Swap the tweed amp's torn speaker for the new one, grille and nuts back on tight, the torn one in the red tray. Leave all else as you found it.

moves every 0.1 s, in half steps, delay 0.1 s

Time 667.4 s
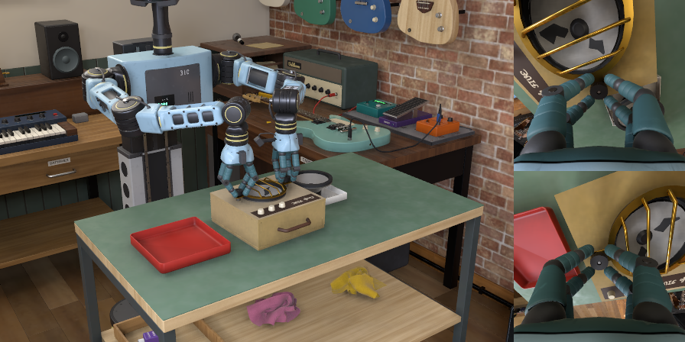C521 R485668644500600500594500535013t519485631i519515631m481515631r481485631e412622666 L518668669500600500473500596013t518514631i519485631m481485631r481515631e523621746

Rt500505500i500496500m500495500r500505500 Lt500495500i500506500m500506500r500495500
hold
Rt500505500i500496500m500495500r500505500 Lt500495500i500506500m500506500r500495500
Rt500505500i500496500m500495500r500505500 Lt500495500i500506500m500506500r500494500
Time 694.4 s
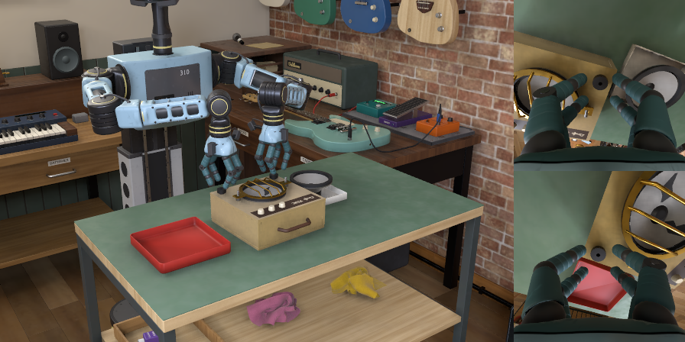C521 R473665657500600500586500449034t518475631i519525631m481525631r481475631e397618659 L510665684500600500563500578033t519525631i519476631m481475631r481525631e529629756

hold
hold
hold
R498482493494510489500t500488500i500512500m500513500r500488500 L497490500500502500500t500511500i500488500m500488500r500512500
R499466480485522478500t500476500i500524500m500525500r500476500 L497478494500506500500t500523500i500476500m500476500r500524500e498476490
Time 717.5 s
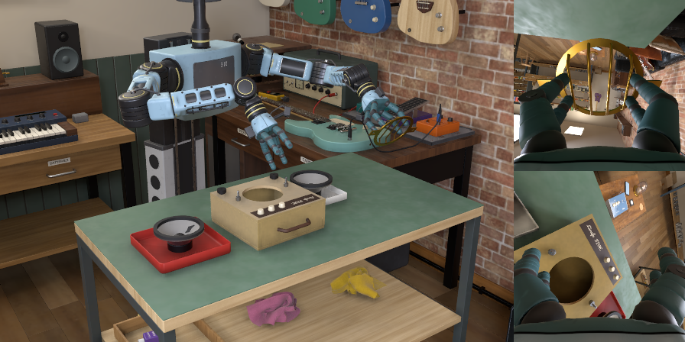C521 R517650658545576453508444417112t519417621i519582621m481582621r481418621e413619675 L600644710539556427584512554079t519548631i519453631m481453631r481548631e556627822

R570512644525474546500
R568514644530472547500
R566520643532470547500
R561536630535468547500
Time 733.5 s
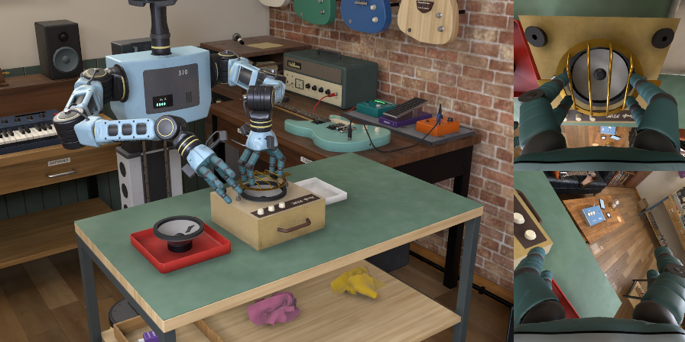C521 R483649601568556453494441420112t519422624i519579623m481579623r481421623e375627657 L501662657500600500581500559079t519547632i519453631m481453631r481548631e508618733

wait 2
Rt500512507i500489507m500489507r500512507 L502502504
L503504503
Rt500512506i500489507m500489507r500511507 L503512503
Rt500511503i500489504m500489504r500510504 L503518503
Rt500513501i500489502m500488502r500510502 L500516503
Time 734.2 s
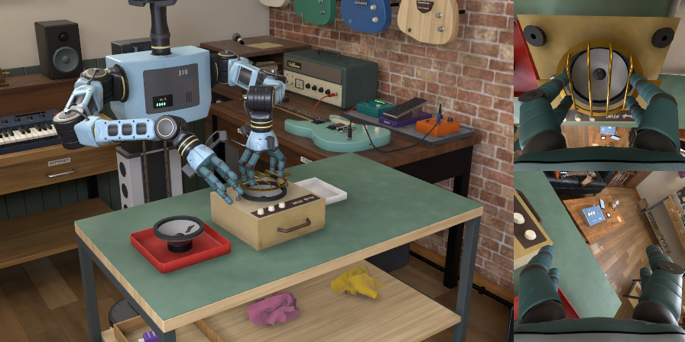C521 R483649601568556453494441420112t519433630i519569629m481569629r481431629e375627657 L502663657500600500581500559079t519547632i519453631m481453631r481548631e507618733

Rt500512500i500488501m500488501r500512501
Rt500511500i500488500m500489500r500512500
Rt500511500i500489500m500489500r500511500
Rt500511500i500489500m500489500r500511500
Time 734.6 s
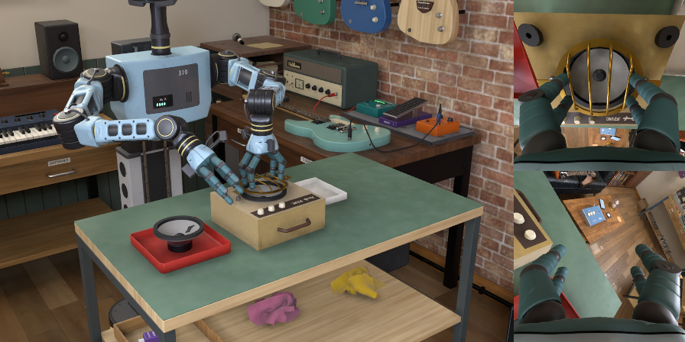C521 R483649601568556453494441420091t519448631i519555631m481555632r481444631e375627657 L502665657500600500581500559079t519547632i519452631m481453631r481548631e507619733

Rt500511500i500489500m500489500r500511500
Rt500511500i500489500m500489500r500511500
Rt500511500i500489500m500489500r500511500
R502500504t500512500i500489500m500489500r500511500
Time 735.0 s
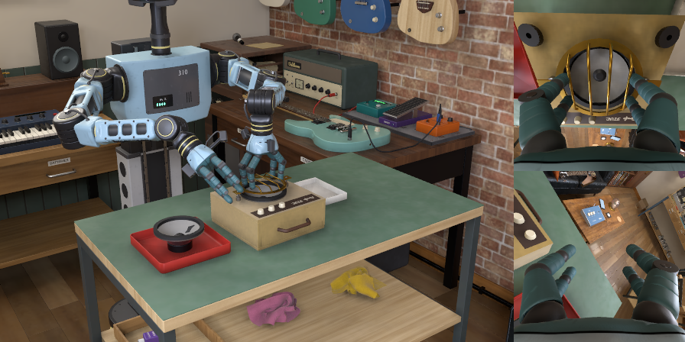C521 R483649601568556453494441420061t519464631i519541631m481541632r481458631e375627657 L502665657500600500581500559079t519547632i519452631m481453631r481548631e507619733

R503500506t500512500i500489500m500489500r500511500
Rt500506500i500488500m500488500r500512500
Ri500492500
Rt500506498i500493498m500493498r500507498
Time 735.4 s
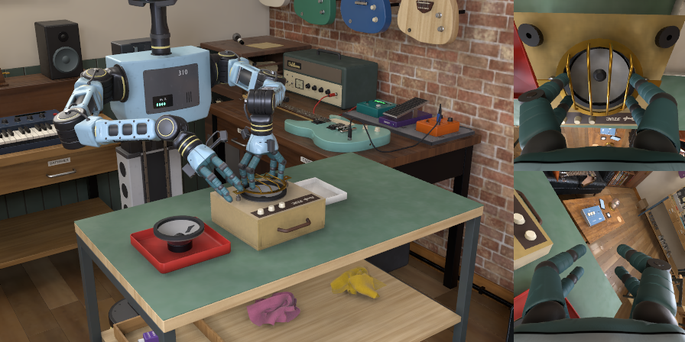C521 R483649601568556453494441420038t519476632i519530632m481530632r481470632e375627657 L502665657500600500581500559079t519547632i519452631m481453631r481548631e507619733

Rt500502499i500495499m500495499r500505499
R500500503t500504499i500493498m500493498r500507498
Rt500508498i500487496m500486496r500513496
Rt500502500i500497500m500497500r500503500 L502506504
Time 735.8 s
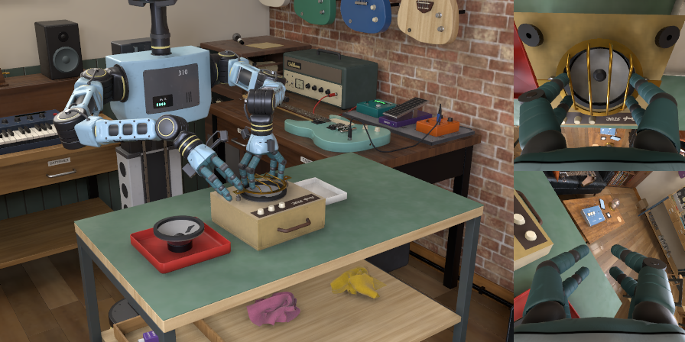C521 R483649601568556453494441420025t519480630i519521630m481521630r481479630e375627657 L502665657500600500581500559079t519547632i519452631m481453631r481548631e507619733

Rt500497502i500503502m500504502r500497502 L502514504
Rt500494502 L502520504
L499520504
Rm500502500 L499514504
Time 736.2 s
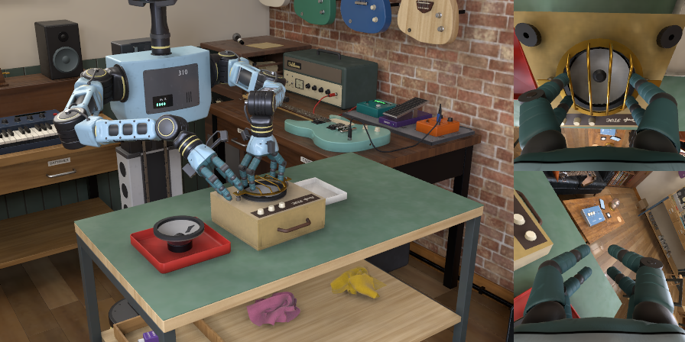C521 R483649601568556453494441420025t519479631i519520631m481520631r481480631e375627657 L502666657500600500581500559079t519547632i519452631m481453631r481548631e507620733

hold
hold
hold
hold
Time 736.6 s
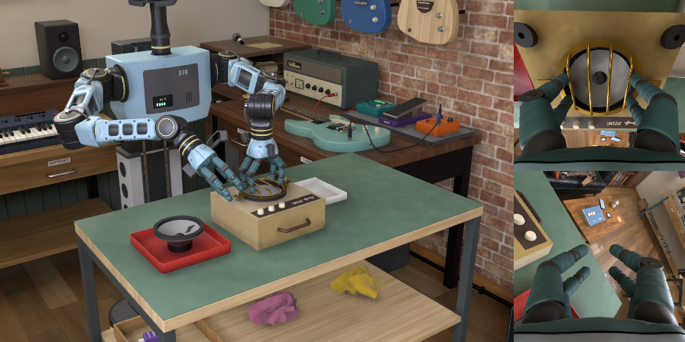C521 R483649601568556453494441420028t519478631i519522631m481522631r481478631e375627657 L502668657500600500581500559079t519547632i519452631m481452631r481548631e507620733

L502502504t500495500i500507500m500507500r500492500
Lt500501500i500501500m500499500r500499500
Lt500502500i500498500m500498500r500502500
Lt500504500i500496500m500496500r500504500
Lt500504500i500496500m500496500r500504500
Lr500504500
Lt500502500i500498500
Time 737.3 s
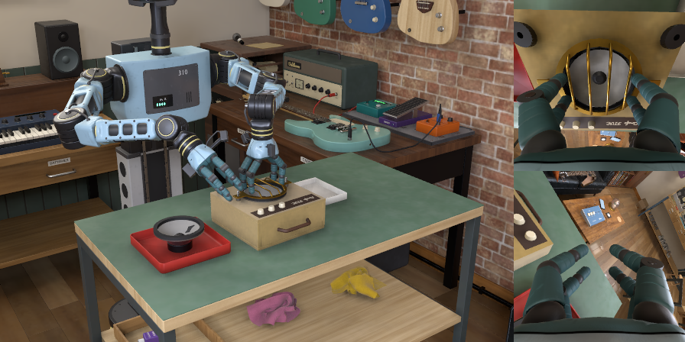C521 R483649601568556453494441420028t519478631i519522631m481522631r481478631e375627657 L502668657500600500581500559088t519552632i519448631m481448631r481552631e507620733

Li500498500
L499494504m500499500
L499484504t500501500r500501500
L499468504
L499454504
L499454504
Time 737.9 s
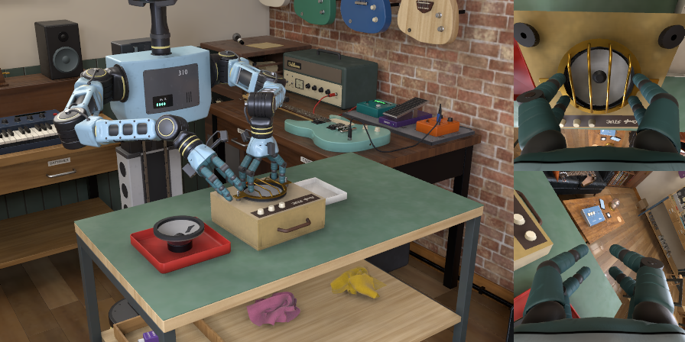C521 R483649601568556453494441420028t519478631i519522631m481522631r481478631e375627657 L502665657501600500581500559091t519554632i519446631m481446631r481554631e508619733

L499468504
hold
L502494504
hold
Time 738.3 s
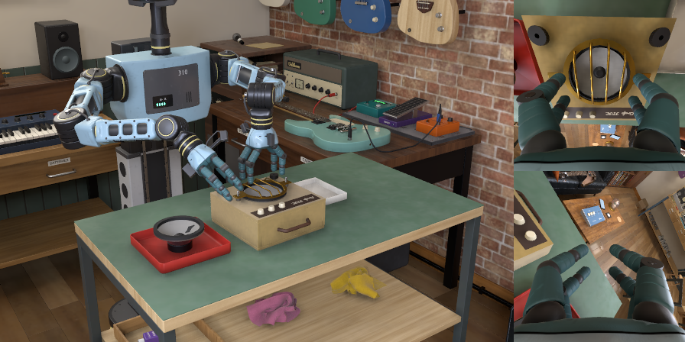C521 R483649601568556453494441420028t519478631i519522631m481522631r481478631e375627657 L502660657500600500581500559092t519554632i519446631m481446631r481554631e507617733

hold
hold
R495502528499494516500 L503498514500502500500t500490500i500512500m500512500r500489500
R492504555499486533500 L506494525500504500500
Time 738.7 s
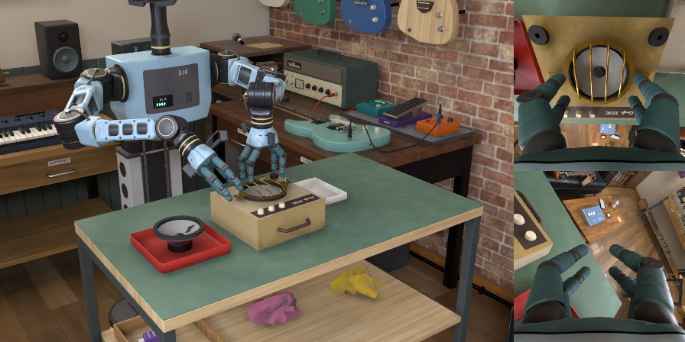C521 R483649601568556453494441420028t519478631i519522631m481522631r481478631e375627657 L502660657500600500581500559091t519553632i519446631m481447631r481554631e507617733

R487506592499472554500 L511490544499506501500t500490500i500512500m500512500r500489500
R483508619500462569500 L516486559499506501500t500490500i500511500m500511500r500489500
R481510639504452578500 L522482573500508500500t500489500i500512500m500512500r500489500
R479510648506446580500 L525480581501508501500t500489500i500512500m500512500r500489500
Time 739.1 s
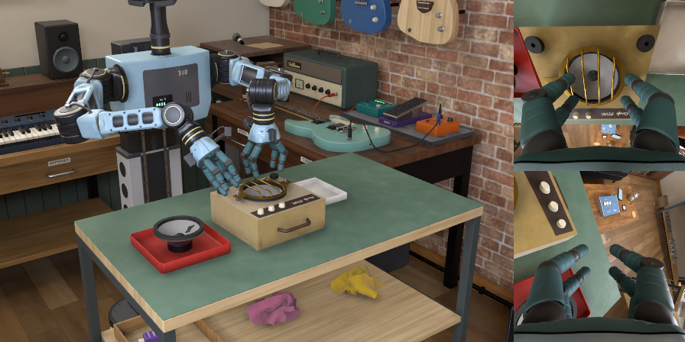C521 R481651614557572461520442421028t519478631i519522631m481522631r481478631e376623656 L504658662500600499582500557062t519539632i519461631m481461631r481540631e513618737

R477514649512442580500 L526486586501510501500t500488500i500512500m500512500r500488500e565496565
R476518648516438579500 L526496588501510501500t500488500i500511500m500511500r500488500e564498572
R477526646520434577500 L523508583t500497499i500505499m500505499r500495499e556498566
R477532641526434571500 L520518574501508501500t500493498i500511498m500511498r500490498
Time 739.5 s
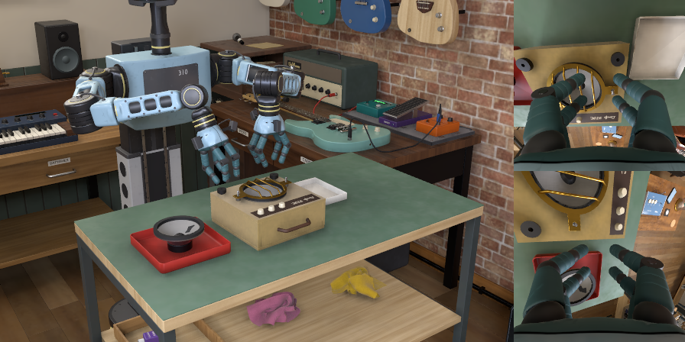C521 R477653636532592479562463431028t519478631i519522631m481522631r481478631e383617656 L508656674500600499585500553034t519525632i519474631m481475631r481527632e523618747

R481536622527440562500 L516524559t500497499i500503499m500503499r500497499
R484534598525452549500 L511524544503506500500t500493499i500507499m500507499r500493499
R489526564516468532500 L506518528t500501501i500499501m500499501r500501501
R493514537510482518500 Lt500501501i500498501m500498501r500500501
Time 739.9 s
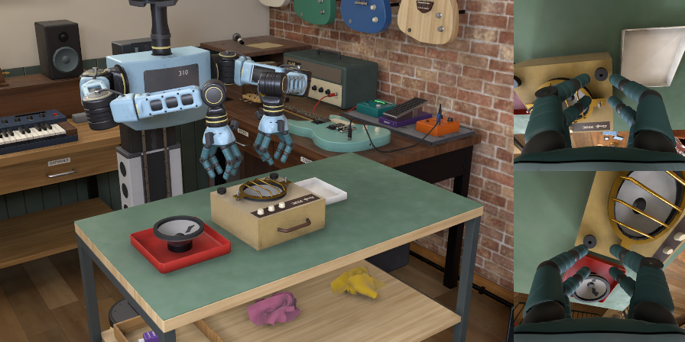C521 R474659654505600497587494451028t519478631i519522631m481522631r481478631e394615658 L510659683500600499587500550023t519520630i519481630m481481630r481521630e530620756

hold
R496502507
R497502503
hold
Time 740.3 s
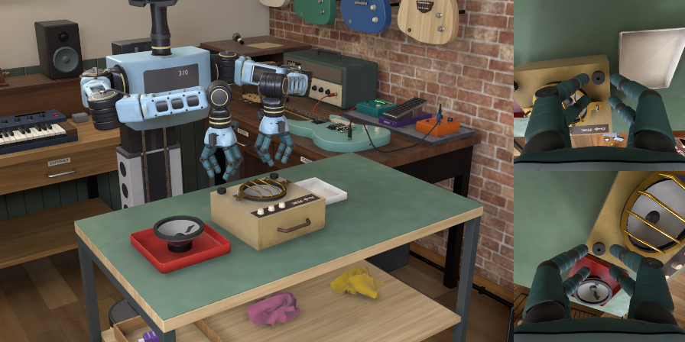C521 R473660657500600500590500455028t519478631i519522631m481522631r481478631e397616659 L511660684500600500587500549027t519522631i519478631m481479631r481522631e531620757

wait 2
R497502500 L497502500
L496502499
hold
R497502500
L499500501
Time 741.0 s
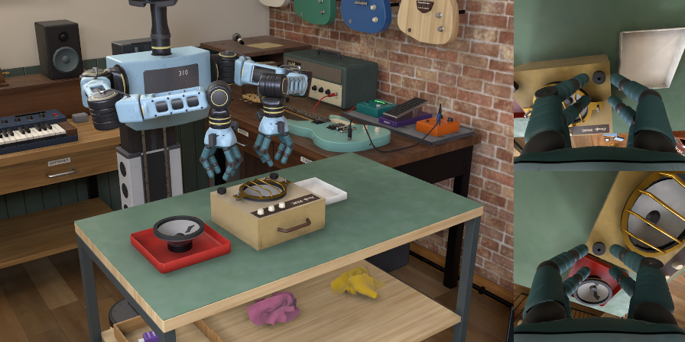C521 R473660657500600500590500455028t519478631i519522631m481522631r481478631e397616659 L510660684500600500587500549028t519522631i519478631m481479631r481522631e530620757

hold
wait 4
R497520503500496500500t500505500i500495500m500495500r500505500 L499520501t500498499i500503499m500503499r500497499
R496538502500494500500 L499536501500498500500t500494498i500508498m500508498r500492498
R496552502500492500500 L499552501t500498500i500502500m500502500r500498500
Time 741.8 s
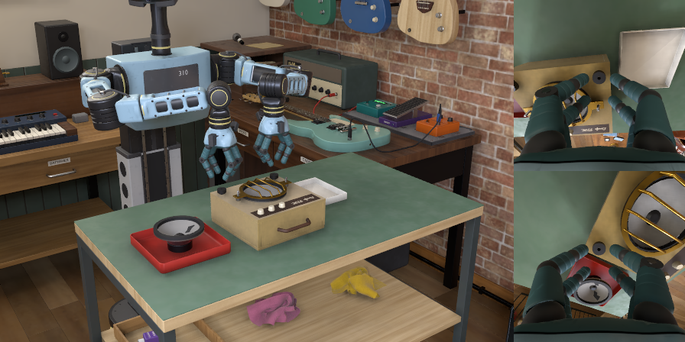C521 R473660657500600500590500456026t519479631i519521631m481522631r481479631e397616659 L510660684500600500587500549027t519522631i519478631m481479631r481521631e530620757

R497554500t500505498i500494498m500495498r500506498 L500554500t500496499i500506498m500506498r500494498
R497550500t500501500i500499500m500499500r500501500 L499550501500498500500t500501500i500500501m500500501r500500501
R499542501 L499542501t500497499i500506498m500506498r500494498
R497528503 L497528503t500501501i500499501m500499501r500500501
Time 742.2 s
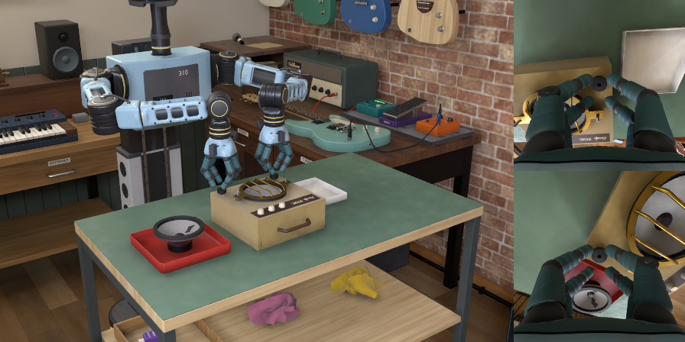C521 R473668657500600500591500459015t519484630i519515630m481516630r481485630e397619659 L510668684500600500587500550017t519517630i519484630m481484630r481516630e530624757

R497516503i500501500 Lt500496500i500505499m500505499r500495499
Lt500501501i500499501m500499501r500501501
Lt500496499i500506499m500506499r500495499
Lt500501500i500496501m500496501r500504501
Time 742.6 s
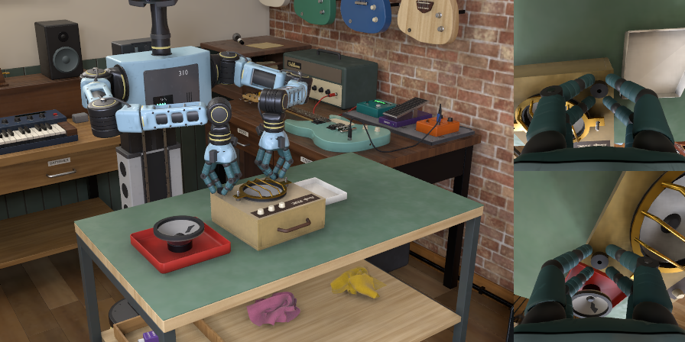C521 R473671657500600500591500459017t519483631i519517631m481517631r481483631e396621659 L510671684500600500586500551013t519516630i519487630m481487630r481513630e530625757

hold
Rt500506500i500496500m500496500r500505500 Lt500498501i500502501m500502501r500498501
Li500503501m500503501r500497501
Rt500506500i500496500m500496500r500505500 Lt500496501
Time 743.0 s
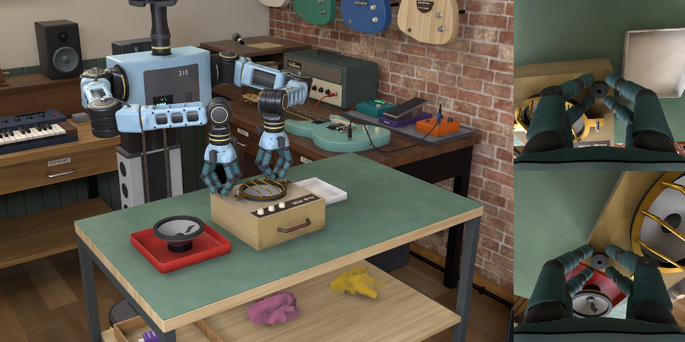C521 R473671657500600500591500459011t519487631i519514631m481515631r481486631e396621659 L510671684500600500586500551011t519514631i519487631m481487631r481513631e530625757

Rt500506500i500495500m500496500r500505500 Lt500495500i500504500m500504500r500495500
Rt500506500m500496500r500505500 Lt500495500i500505500m500505500r500495500
Rt500506500i500495500m500496500r500505500 Lt500495500i500505500m500505500r500495500
Ri500495500m500496500r500505500 Lt500495500i500505500m500505500r500495500
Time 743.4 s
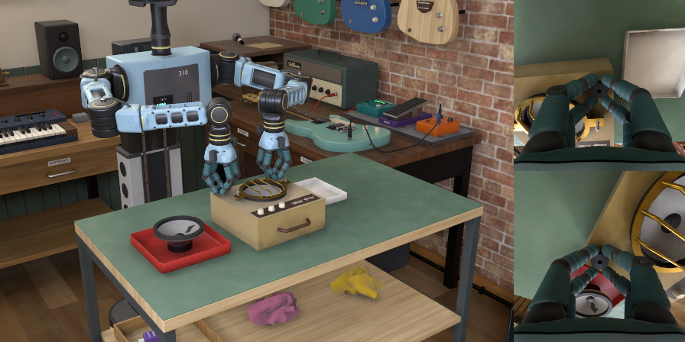C521 R473671657500600500591500459001t519493632i519510631m481511631r481491631e396621659 L510671684500600500586500551002t519509631i519491631m481491631r481509631e530625757

Ri500495500m500496500r500504500 Lt500499499i500501499m500501499r500498499
R499500501i500495500m500495500 L499500501t500495498i500507497m500507497r500492497
R499492501t500502499i500498499m500499500r500502499 L499492501t500490496i500515493m500515493r500485493
R499482501t500507497i500492496m500493497r500509496 L500480500t500487494i500520490m500520490r500480490
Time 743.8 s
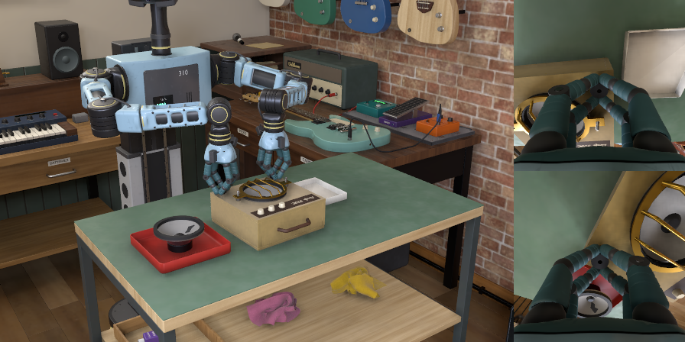C521 R473671657500600500591500459000t519495632i519508632m481508632r481494632e396621659 L510671684500600500586500551000t519506631i519494630m481494631r481506631e530625757

R501466499t500510496i500488494m500490495r500512494 L500466497500498500500
R506458494t500506497i500491496m500493496r500509496 L503456491500492500500
R519454480500504500500t500506497i500490496m500492496r500509496 L512456476500480500500r500483490
R534460467500510500500t500507496i500489495m500490496r500510495 L523460456500466500500
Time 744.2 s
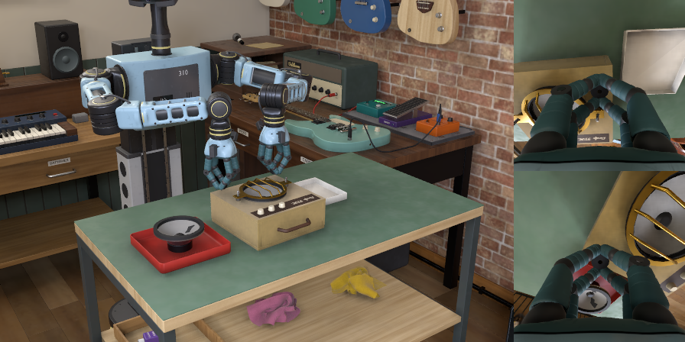C521 R474666656500600500591500459000t519496632i519508631m481508631r481495631e397619659 L511666683500600500585500552000t519503630i519497630m481497630r481503630e530623757

R551472449500514500500t500509495i500486493m500487494r500513493 L532474437499452499500
R559488440499518499500i500485493r500514493 L539488427499442499500
R554500446499516499500t500510495i500483492m500485493r500515492 L535500434499448499500
R539508459499512499500t500511494i500482491m500483492r500517491 L527506451499460499500
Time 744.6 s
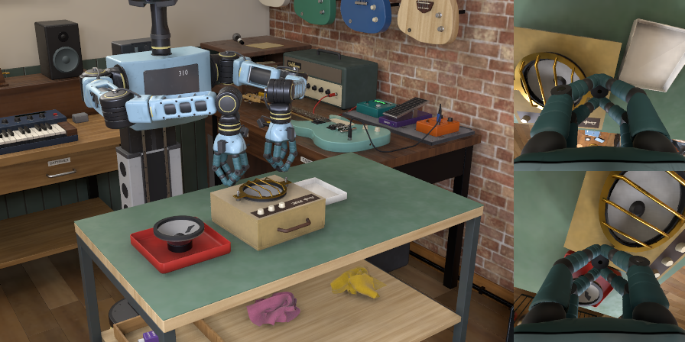C521 R481662649499600501588501452000t519496631i519507631m481507631r481496631e405616662 L516662674500600501570500571000t519503630i519497630m481497630r481503630e526620750

R522508477t500513493i500480489m500482490r500519489 L515506470499476499500
hold
hold
L499502501
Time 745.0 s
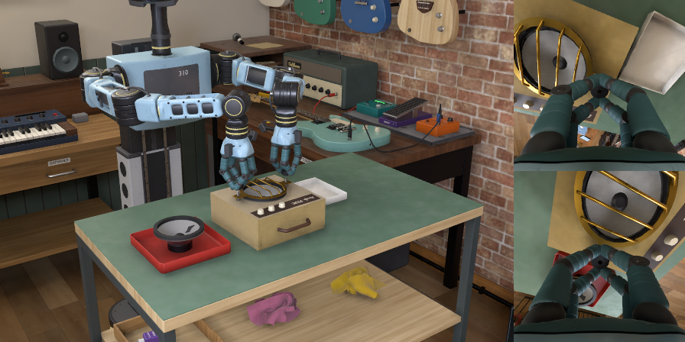C521 R485663644500600501586501449000t519496631i519507631m481506630r481497630e412615666 L518663669500600500560500580000t519503630i519497630m481497630r481503630e522619745

hold
hold
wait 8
R494502503 L499504501
R494506503 L499508501
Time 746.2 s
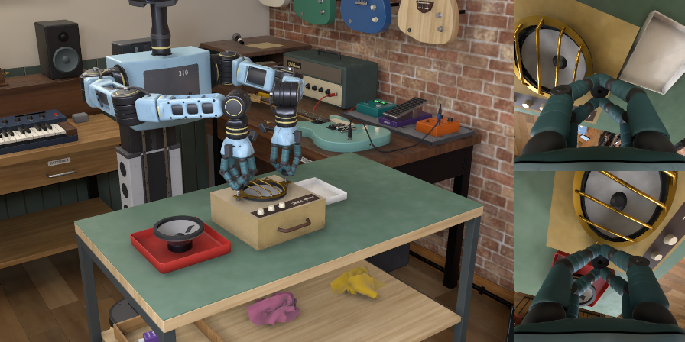C521 R485663644500600500586500449000t519496631i519507631m481505630r481498630e412615666 L519663668500600500560500580000t519503630i519497630m481497630r481503630e522619745

R494512503 L499514501
R496516502 L497518503
R496514502
hold
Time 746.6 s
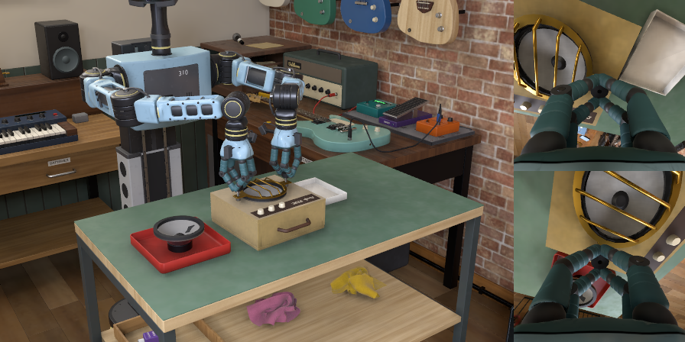C521 R485664644500600500586500449000t519496631i519507631m481505630r481498630e411616666 L518665668500600500560500580000t519504630i519497630m481497630r481503630e522620745

hold
hold
hold
R499508501500502500500t499514492i500477487m500481489r500519488 L499508501500502500500t499488493i500519488m500520488r500480487
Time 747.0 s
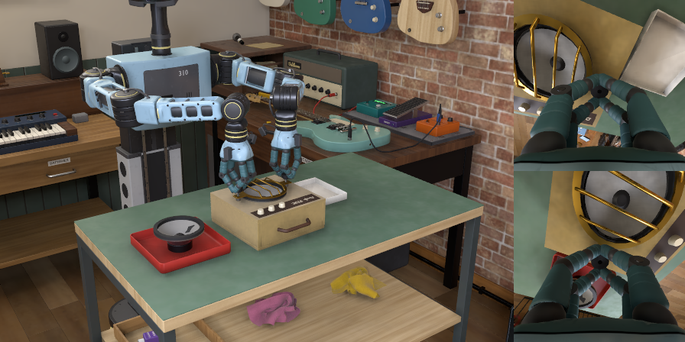C521 R485665644500600500586500449000t519496631i519507631m481505630r481498630e411616666 L518665669500600500560500580000t519504630i519497630m481497630r481503630e522620745

R499514501500506500500t499515491i500476486m500480488r500520487 L499514501500506500500t499487493i500520488r500479487
R499514501500516500500 L499514501500514500500
R499510501500532500500 L499510501500530500500t500487493
R499504501500566500500t500515492 L497504503500566500500
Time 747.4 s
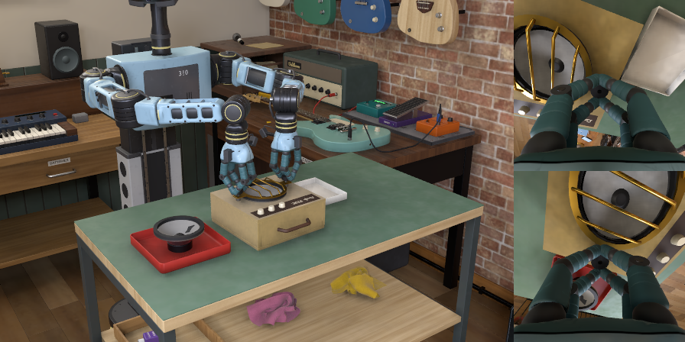C521 R485667644500600500582500443000t519497630i519507631m481505630r481498630e411617666 L519667668500600500565500576000t519504630i519496630m481497630r481504630e522621745

R497502503499604499500 L497502503500604500500
R499500501499632499500 L497502503500632500500m500521487
R499500501500648500500t500517491 L497502503500648500500
R499500501500652500500 L497502503500654500500
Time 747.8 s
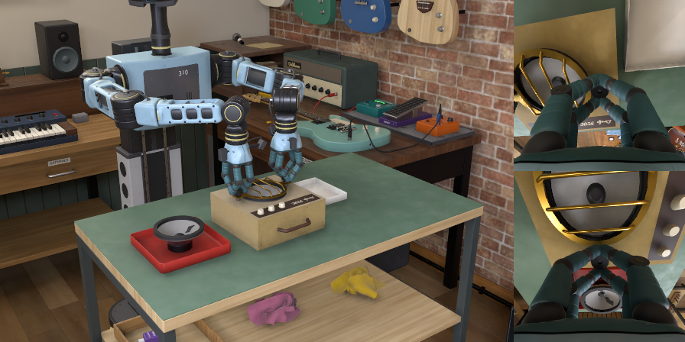C521 R485667644500600500546500411000t519496631i519507631m481505630r481498630e411617666 L518667668500600500593500537000t519503630i519496630m481497630r481504631e522620745

R499500501500656500500t500515491 L499502501500656500500
R499500501500656500500 L499502501500656500500
R497500503500656500500 L499502501500656500500m500520488
R497500503500656500500 L499502501500656500500
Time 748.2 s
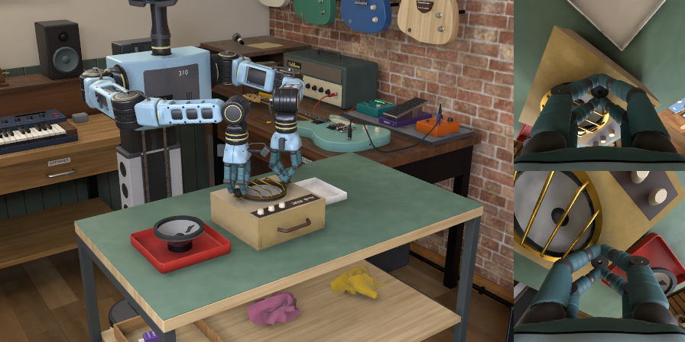C521 R485667644500600500468500405000t519496630i519506631m481505630r481498630e411617666 L518667669500600500591500458000t519503629i519496630m481497630r481505631e522619745

R496500502500656500500 L499502501500656500500i500521487
R497500500499656501500t499517492 L499502501500656500500
R496500502500656500500 L499502501500656500500
R496502502500656500500 L499502501500656500500
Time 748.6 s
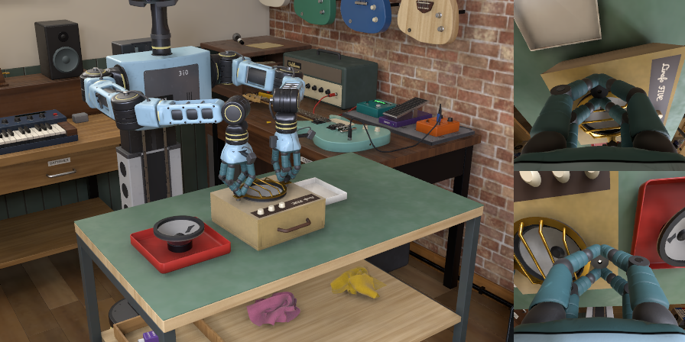C521 R485667644500600500409500458000t519496631i519506631m481506630r481499629e411618666 L519667669500600500532500405000t519503629i519495630m481498629r481505631e522619745

R496502502500656500500t500517491 L497502503500656500500
R496502502500656500500 L497502503500656500500
R496500502500656500500t500515491r500520488 L497502503499656501500r500477486
R496500502500656500500t500517491 L499502501499658501500
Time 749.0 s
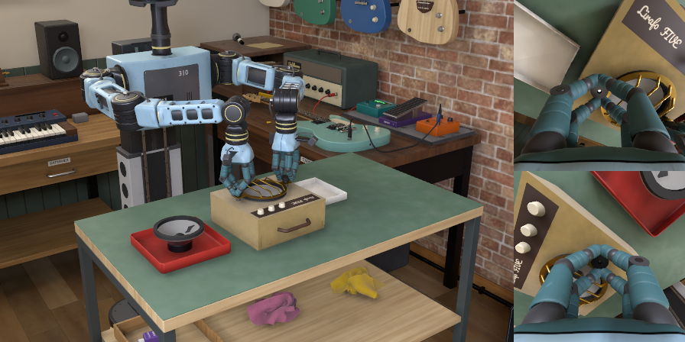C521 R485667644500600500407500538000t519496631i519507631m481506630r481499629e411618666 L519667669500600500453500412000t519503629i519495631m481498629r481505631e522618745

R496500504500656500500e509510505 L499502501499658501500
R496500504500656500500t499515491 L499502501499658499500
R496502504500656500500t499517491 L497500503499656499500
R497502503500656500500 L497502503500656500500
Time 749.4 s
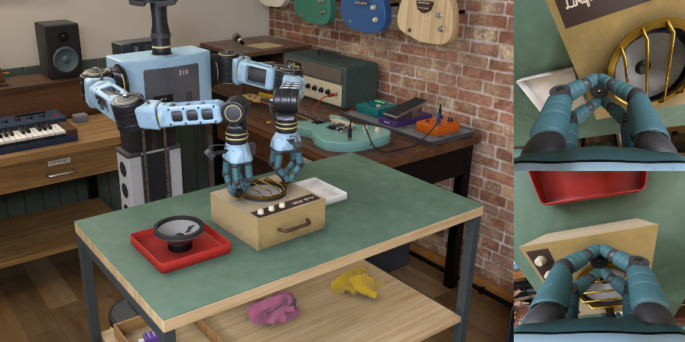C521 R485667644500600500464500593000t519496631i519506631m481506630r481499629e411619666 L519667668500600500403500475000t519503629i519493631m481498629r481506631e522617745

R497502503500656500500 L499502501500656500500
R497502503500656500500t500515491 L499502501500656500500
R497502503500656500500t500517491 L499500501500656500500
R497500503501656499500 L499500501500656500500
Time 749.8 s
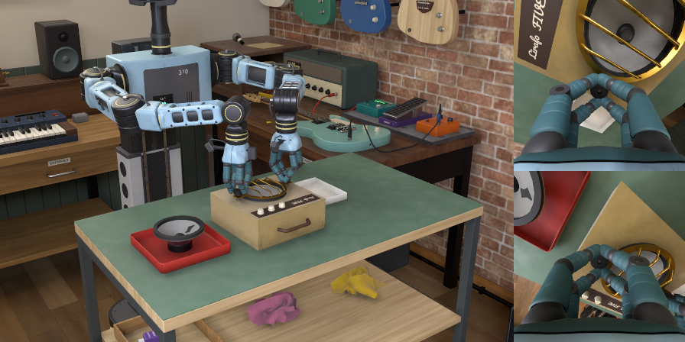C521 R485667644500600499543501590000t519496631i519506631m481506630r481499630e412620667 L519667669500600500415500553000t519503629i519493631m481499629r481506632e522617745

R497500503501650499500t499515491 L497500503500650500500
R497500503500612500500 L497500503500612500500
R497500503500568500500
L497502503500530500500
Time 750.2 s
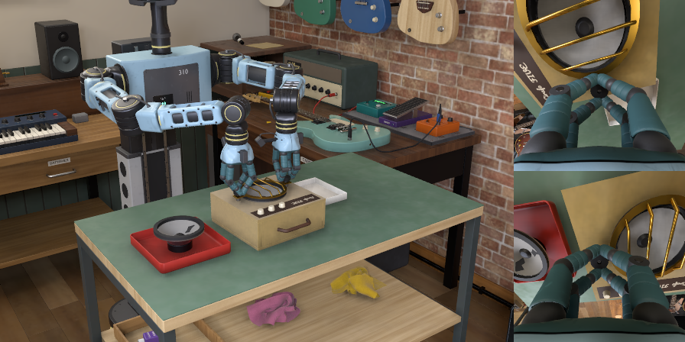C521 R485667644500600500593500536000t519496631i519506631m481506630r481499630e412621667 L519667669500600500474500597000t519503629i519493631m481500629r481507632e523616746

Lt500492496i500518491m500511494r500481490
hold
hold
hold
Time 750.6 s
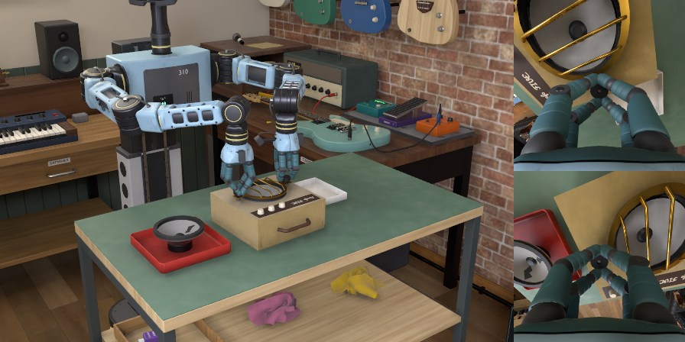C521 R485667644500600500595500532000t519496631i519506631m481506630r481499630e412621667 L519667669500600500479500598000t519503629i519493631m481499629r481507632e523616746

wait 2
R497502503500498500500t500513493i500479488m500481490r500517490 L499500501500498500500t499493497i500516492m500509495r500483491
R497502503500488500500t500504497i500490494m500492495r500505496 L499500501500488500500t499500499i500507496m500500499r500493495
R497502503500450500500t500493500i500503499m500504500r500491501 L497500503500450500500t500508501i500496499m500490502r500504498
R497500503500406500500t500490500i500508500m500509501r500486502 L497500503500406500500t500510501i500492499m500487502r500508499
R497500503500370500500i500508501m500511502r500486502 L497500503500372500500i500493500m500489502
